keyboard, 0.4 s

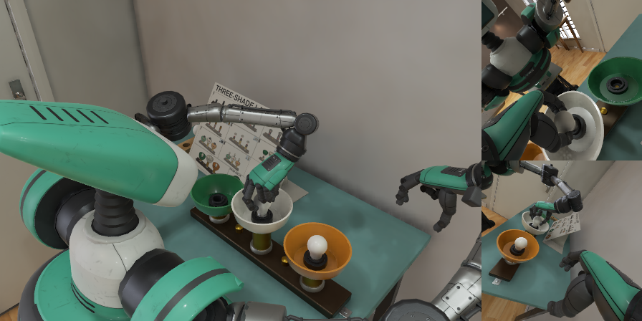R 358 550 601, -9 99 11, -56 -14 82, 70, tips 15 5 124, 23 90 125, 6 89 125, -10 40 66, -21 39 60. L 44 636 741, 1 100 0, 89 0 46, 36, tips 16 -21 124, 24 -72 125, 6 -71 125, -10 -43 56, -22 -42 51. Base. Camera 823, -1 57 82, 100 1 0

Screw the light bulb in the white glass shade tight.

R> x1 L> r1 s1 x12 thumb -1 24 6 index 1 -14 3 middle 0 -12 3
